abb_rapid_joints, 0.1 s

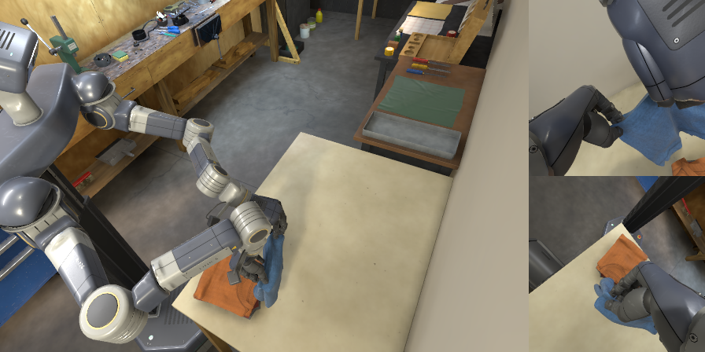R joints 41 87 -82 68 90 -102 -133, 546 -283 1078, 45 -15 -88, -83 29 -47, 2, tips 20 33 125, 22 51 126, 4 48 126, -12 47 122, -27 49 109. L joints -8 67 -65 69 21 -70 52, 591 -156 1077, 21 -7 -97, -92 31 -23, 2, tips 8 -33 124, 21 -48 125, 4 -52 128, -12 -47 122, -28 -49 109. Torso joints 680. Base. Camera 627 -628 1859, -6 66 -75, 99 -2 -10
T_ROB_R: MoveAbsJ [40.6,86.8,-81.7,68.5,90.2,-102.5,-132.8], vmax, fine, tool0;
T_ROB_R: g_MoveTo 1.7;
T_ROB_R: Set_thumb [20.2,32.6,124.7];
T_ROB_R: Set_index [21.6,50.6,125.8];
T_ROB_R: Set_middle [4.2,47.9,125.8];
T_ROB_R: Set_ring [-12.4,47.3,121.8];
T_ROB_R: Set_little [-27.2,49.2,109.3];
T_ROB_L: MoveAbsJ [-8.4,67.5,-65.0,68.7,20.6,-70.1,52.3], vmax, fine, tool0;
T_ROB_L: g_MoveTo 1.6;
T_ROB_L: Set_thumb [8.1,-33.3,123.6];
T_ROB_L: Set_index [21.1,-47.9,124.9];
T_ROB_L: Set_middle [4.2,-52.0,127.7];
T_ROB_L: Set_ring [-12.5,-47.3,122.0];
T_ROB_L: Set_little [-27.9,-48.5,109.3];
Set_torso [679.7];
Set_base [0.0,0.0,0.0];

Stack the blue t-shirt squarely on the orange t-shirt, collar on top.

T_ROB_R: MoveAbsJ [40.5,86.8,-81.7,68.4,90.2,-102.5,-132.7], vmax, fine, tool0;
T_ROB_R: g_MoveTo 0.0;
T_ROB_R: Set_thumb [20.5,74.3,103.3];
T_ROB_R: Set_index [17.8,26.0,113.1];
T_ROB_R: Set_middle [5.2,36.1,118.4];
T_ROB_R: Set_ring [-12.4,46.8,121.6];
T_ROB_R: Set_little [-27.5,49.4,109.3];
T_ROB_L: MoveAbsJ [-8.2,67.4,-65.0,68.8,20.6,-70.1,52.2], vmax, fine, tool0;
T_ROB_L: g_MoveTo 0.0;
T_ROB_L: Set_thumb [20.6,-73.5,103.2];
T_ROB_L: Set_index [18.2,-25.5,112.9];
T_ROB_L: Set_middle [5.2,-35.4,118.3];
T_ROB_L: Set_ring [-12.5,-47.6,122.0];
T_ROB_L: Set_little [-27.8,-49.2,109.3];
Set_base [-8.6,-14.3,1.0];
